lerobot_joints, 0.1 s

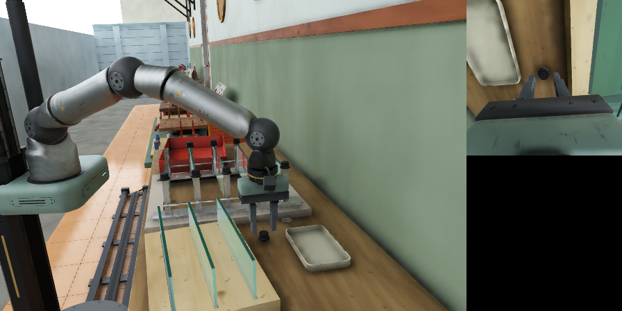R joints 27 63 6 54 -6 64 -122, 672 -285 844, 0 0 -100, -98 -18 0, 36. Torso joints 502. Base. Camera 623 -1026 1253, -2 95 -30, 100 1 -4
{"j1.pos": 27.0, "j2.pos": 62.7, "j3.pos": 6.3, "j4.pos": 53.9, "j5.pos": -6.3, "j6.pos": 63.7, "j7.pos": -121.7, "grip.pos": 33, "t1.pos": 501.6, "forward.pos": 0.0, "left.pos": 0.0, "turn_left.pos": 0.0}

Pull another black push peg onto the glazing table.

{"j1.pos": 27.1, "j2.pos": 59.4, "j3.pos": 6.6, "j4.pos": 53.0, "j5.pos": -6.2, "j6.pos": 67.9, "j7.pos": -121.7, "grip.pos": 33, "t1.pos": 501.6, "forward.pos": 0.1, "left.pos": 0.0, "turn_left.pos": 0.0}
